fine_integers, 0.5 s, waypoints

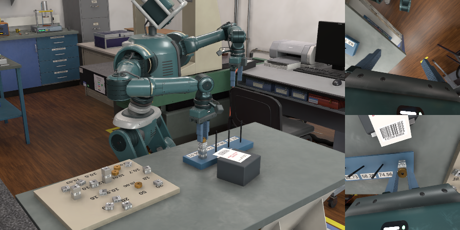R 397 -335 111, -1 0 -100, -28 -96 0, 23. L 381 169 209, 0 0 -100, 0 100 0, 110. Base. Camera 879 -1665 678, -39 86 -32, 91 41 -1
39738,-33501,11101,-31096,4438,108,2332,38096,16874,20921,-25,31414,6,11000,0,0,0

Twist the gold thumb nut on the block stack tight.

39739,-33502,11201,-31038,4809,110,3633,38098,16884,20925,-26,31412,4,11000,-9,-13,-2
